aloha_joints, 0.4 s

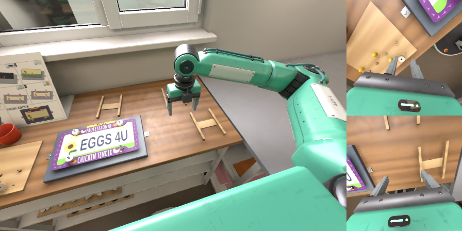R joints 83 43 -76 117 89 -100 74, 499 -167 117, 0 0 -100, 0 -100 0, 92. L joints 87 90 -87 122 90 -89 -23, 419 468 84, 1 0 -100, -83 -56 -1, 37. Torso joints 514. Base. Head -16 48. Camera 129 -21 524, 64 -19 -75, -28 -96 0
[1.515, 1.568, -1.516, 2.137, 1.565, -1.556, -0.407, 0.34, 1.447, 0.756, -1.332, 2.050, 1.553, -1.749, 1.284, 0.84, 0.514, 0.000, 0.000, 0.000, -0.281, 0.839]

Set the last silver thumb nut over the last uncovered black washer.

[1.453, 1.621, -1.553, 2.115, 1.519, -1.470, -0.378, 0.34, 1.447, 0.756, -1.333, 2.050, 1.552, -1.749, 1.284, 0.84, 0.514, 0.000, 0.000, 0.000, -0.282, 0.838]
